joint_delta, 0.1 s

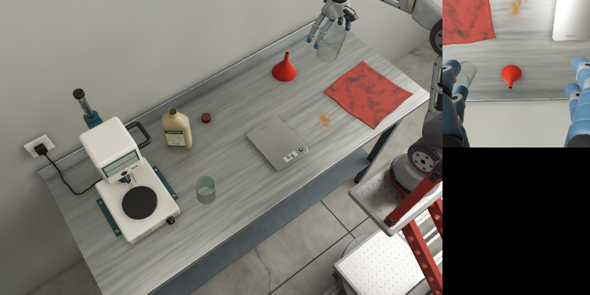R joints -2 14 85 0 81 -88, 748 18 414, 0 0 -100, 0 100 0, 126, tips 18 -74 147, 18 74 147, -18 74 147, -18 -74 147. Torso joints 506. Base. Camera 97 911 1377, 43 -28 -86, -57 -82 -2

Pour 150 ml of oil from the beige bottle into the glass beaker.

hold
